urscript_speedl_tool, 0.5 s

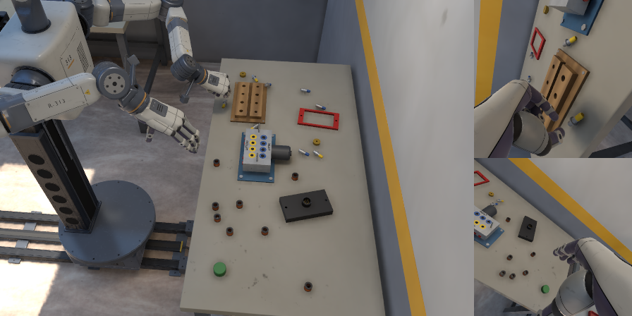R -159 773 692, 0 100 0, 100 0 -8, 96, tips 15 -12 123, 21 106 124, 4 106 125, -13 107 122, -28 104 102. L -56 1084 1200, 12 86 49, -97 0 24, 4, tips 15 -32 123, 16 -59 124, 6 -44 74, -10 -40 66, -21 -39 59. Base. Camera 1144, 0 77 63, 100 0 0

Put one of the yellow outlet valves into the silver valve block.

speedl(in_tool([0.000, 0.000, 0.000, 0.00, 0.00, 0.00]), a=5) # right
rq_move(0) # right
set_thumb([0.000, 0.000, 0.000]) # right
set_index([0.000, 0.000, 0.000]) # right
set_middle([0.000, 0.000, 0.000]) # right
set_ring([0.000, 0.000, 0.000]) # right
set_little([0.000, 0.000, 0.000]) # right
speedl(in_tool([0.007, 0.001, 0.011, 0.01, -0.03, 0.01]), a=5) # left
rq_move(234) # left
set_thumb([-0.003, 0.029, 0.010]) # left
set_index([-0.006, -0.030, 0.010]) # left
set_middle([0.000, 0.000, 0.003]) # left
set_ring([0.000, 0.001, 0.004]) # left
set_little([-0.001, 0.000, 0.003]) # left
set_base([0.000, 0.000, 0.000])
